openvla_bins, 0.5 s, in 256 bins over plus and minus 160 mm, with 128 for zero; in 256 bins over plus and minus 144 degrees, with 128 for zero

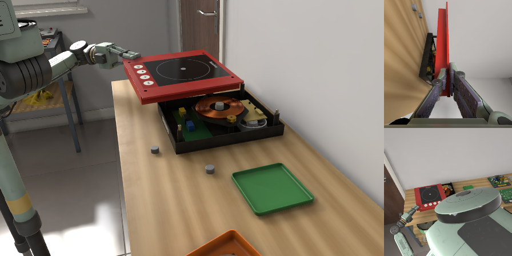R -200 -237 1055, 88 19 -44, -5 -88 -48, 6. Base. Camera 441, -3 -87 -50

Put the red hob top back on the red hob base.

182 153 82 128 130 129 1 128 128 128
